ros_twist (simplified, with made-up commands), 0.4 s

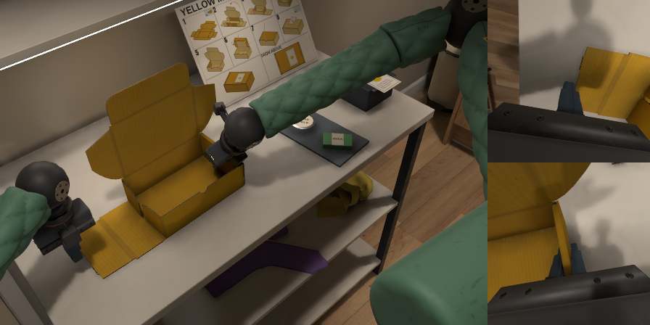R 768 -74 26, 55 5 -84, 15 -99 4, 11. L 689 320 33, 0 0 -100, 14 -99 0, 0. Camera 2 328 841, 61 -38 -69, -55 -83 -3

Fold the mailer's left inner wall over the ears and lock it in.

right_twist: {linear: {x: 0.000, y: -0.001, z: 0.000}, angular: {x: 0.00, y: 0.00, z: 0.00}}
right_gripper: {position: 0.007}
left_twist: {linear: {x: 0.004, y: -0.017, z: -0.039}, angular: {x: 0.00, y: 0.01, z: 0.03}}
left_gripper: {position: 0.000}
